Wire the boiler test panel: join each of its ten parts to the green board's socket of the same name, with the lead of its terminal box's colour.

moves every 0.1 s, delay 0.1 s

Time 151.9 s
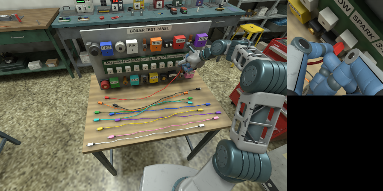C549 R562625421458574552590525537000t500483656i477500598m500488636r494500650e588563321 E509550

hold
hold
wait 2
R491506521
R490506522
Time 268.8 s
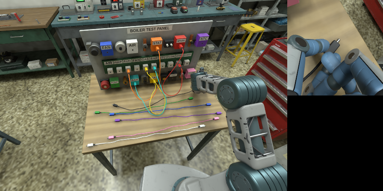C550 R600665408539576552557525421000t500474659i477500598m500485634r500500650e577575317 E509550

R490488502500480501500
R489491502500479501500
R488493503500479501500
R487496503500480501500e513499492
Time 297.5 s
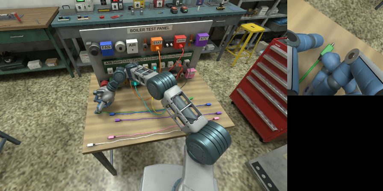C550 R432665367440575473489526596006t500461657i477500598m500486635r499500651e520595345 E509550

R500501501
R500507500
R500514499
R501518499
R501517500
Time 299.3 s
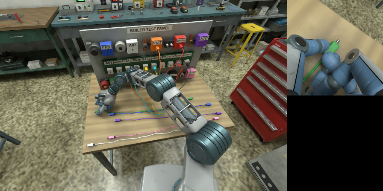C550 R432672367440575473489526596000t500474658i477500598m500486635r499500651e520599345 E509550

Rr516500487
Rr516500487
hold
hold
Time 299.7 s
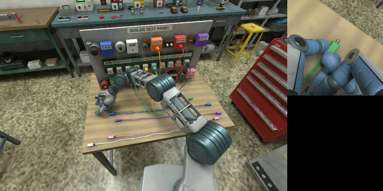C550 R432672367440575473489526596000t500474658i477500598m500486634r499500650e520599345 E509550

R500491503500501500500
R502483506500504500500
R505481507501510500500e513486490
R508483507500516500500
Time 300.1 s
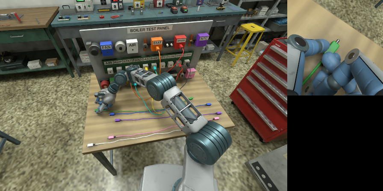C550 R433669368439575475492526596000t500474658i477500598m500486634r499500650e521597345 E509550

R510485508500519500500
R511488509500519499500
R513490509500519499500
R514490510500519500500
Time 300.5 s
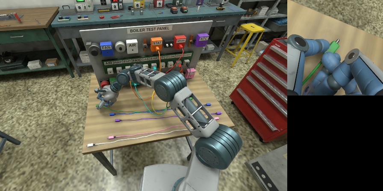C550 R436663372435576490516526595000t500474658i477500598m500486634r499500650e528589338 E509550

R515492510500519500500
R515494510500519499500
R515495509500519499500
R515495509500520500500
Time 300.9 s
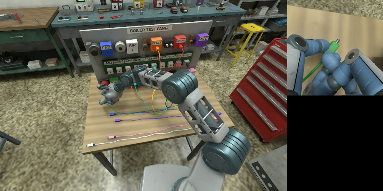C550 R441660376435576506539526589000t500474658i477500598m500486634r499500650e534582330 E509550

R515496509500520500500e506491483
R514497509500519499500e505493484
R514497510500519499500
R514498510500519500500
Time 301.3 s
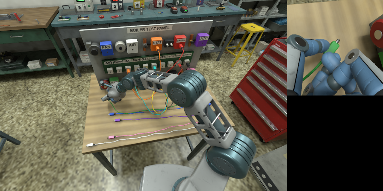C550 R448658381440576524562526574000t500474658i477500598m500486634r499500650e537577323 E509550

R513499510500519500500
R513500511500520499500
R511500511500520499500
R509500511499519500500
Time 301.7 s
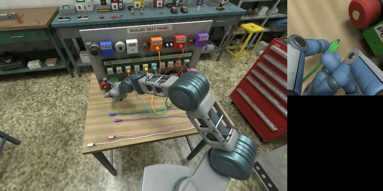C550 R454657386449576539580526554000t500474658i477500598m500486634r499500650e536575318 E509550

R508500513499519500500
R507501515500518499500
R504501519501512499500
R502501521500506500500
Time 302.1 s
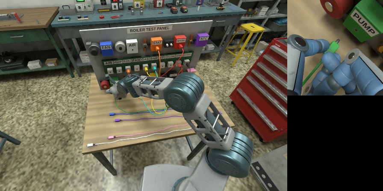C550 R459657392463577552593527526000t500474658i477500598m500486634r499500650e532575317 E509550

R501501515500502500500
R500500505
hold
hold
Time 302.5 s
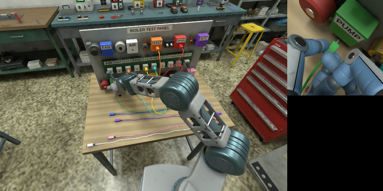C550 R459658398466577554594526521000t500474658i477500598m500486634r499500650e530577320 E509550

hold
R499500505
R498500509499501500500
R499500510
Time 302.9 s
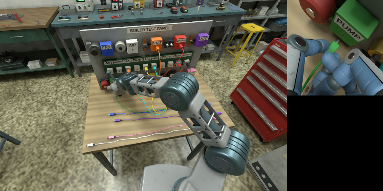C550 R459658399466577554594526521000t500474658i477500598m500486634r499500650e530577321 E509550

R499500508
R500499507
R500499507
R501500507
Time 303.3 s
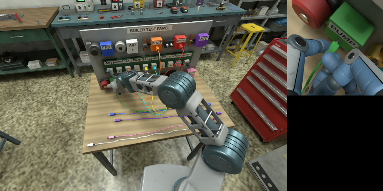C550 R458658402467578553594526521000t500474658i477500598m500486634r499500650e529578323 E509550

hold
hold
hold
hold
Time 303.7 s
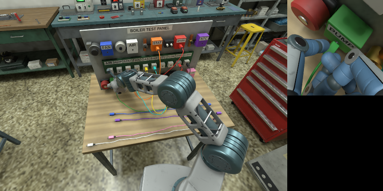C550 R458658403466578553594526521000t500474658i477500598m500485634r500500649e529578324 E509550

hold
hold
hold
R502501506
R502501509
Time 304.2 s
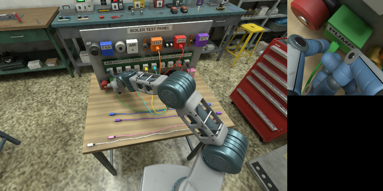C550 R458658403466577553594526521000t500474658i477500598m500485633r500500649e529579324 E509550

R502501510
R503501509
hold
R504500509
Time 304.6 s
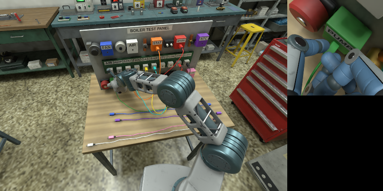C550 R458658404466578553594526522000t500474658i477500598m500485633r500500649e529579325 E509550

hold
R504500510
R504500511
hold
hold
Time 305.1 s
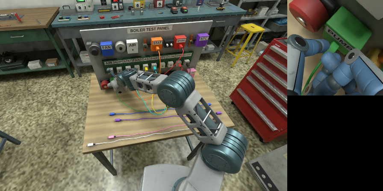C550 R458658404466578553594526522000t500474658i477500598m500485633r500500649e529579325 E509550

R502500504
R501500499
R500500497
hold
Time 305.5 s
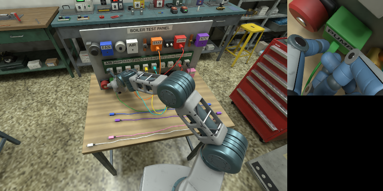C550 R458658403466577554594527521000t500474658i477500598m500485633r501500649e529579324 E509550

hold
Rt500512493r502500499
Rt500484498r503500499
Rt500488496
Rt500487496r503500498
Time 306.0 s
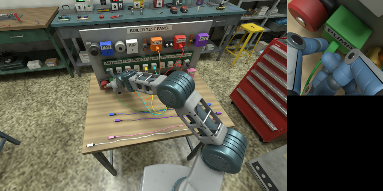C550 R458658403467577554594526520000t500471657i477500598m500485633r500500650e528579323 E509550

Rt500490500r503500498
Rt500497503
Rt500501504
Rt500504502
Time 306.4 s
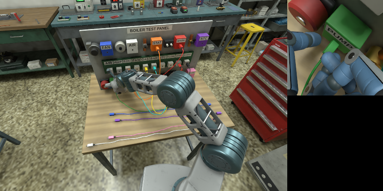C550 R458658403467577554594526520009t500457656i477500598m500485634r499500651e528579323 E509550

hold
Rt500502500
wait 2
R502487493e506495493
R505474485500501500500e510487485
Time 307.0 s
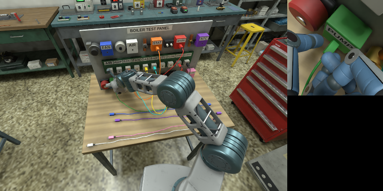C550 R458658403467577554594526520005t500461657i477500598m500485634r499500651e528579323 E509550

R511464474500507500500
R518465466500514500500
R525470461501517499500
R532475459501518499500
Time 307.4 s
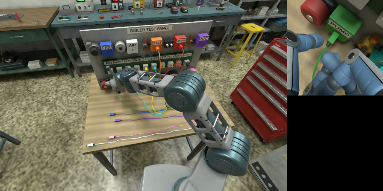C550 R463646393471577557596527512006t500461657i477500598m500486635r499500651e533571314 E509550

R538482460500518499500
R542488462500518499500
R546492466500519499500
R549495469500519499500
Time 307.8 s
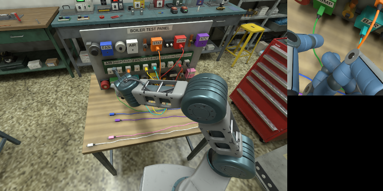C550 R478637377486577563596527488006t500461657i477500598m500486635r499500651e540562300 E509550

R551499473500519499500
R553502476500519499500
R554504480500519499500
R555505482500519498500e515497484
